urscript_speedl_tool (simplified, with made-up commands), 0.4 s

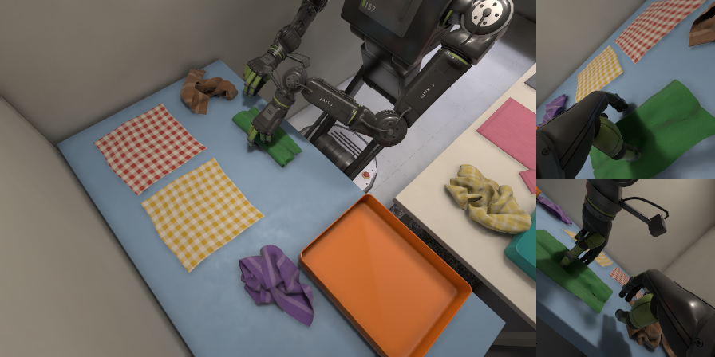R -15 771 742, -44 82 -38, -49 -57 -66, 21, tips 15 29 125, 24 65 125, 6 64 125, -10 40 66, -21 39 59. L 27 802 585, 3 100 2, 76 -4 65, 78, tips 15 0 124, 24 -93 126, 6 -94 125, -10 -40 66, -21 -39 59. Base. Camera 830, 5 88 46, 100 -5 0

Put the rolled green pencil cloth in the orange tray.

right: speedl(in_tool([0.000, 0.000, 0.000, 0.00, 0.00, 0.00]), a=5)
right: rq_move(201)
right: set_thumb([0.000, 0.000, 0.000])
right: set_index([0.000, 0.000, 0.000])
right: set_middle([0.000, 0.000, 0.000])
right: set_ring([0.000, 0.000, 0.000])
right: set_little([0.000, 0.000, 0.000])
left: speedl(in_tool([0.000, -0.002, 0.024, 0.00, 0.00, 0.00]), a=5)
left: rq_move(47)
left: set_thumb([0.000, 0.000, 0.000])
left: set_index([0.000, 0.000, 0.000])
left: set_middle([0.000, 0.000, 0.000])
left: set_ring([0.000, 0.000, 0.000])
left: set_little([0.000, 0.000, 0.000])
set_base([0.000, 0.000, 0.000])
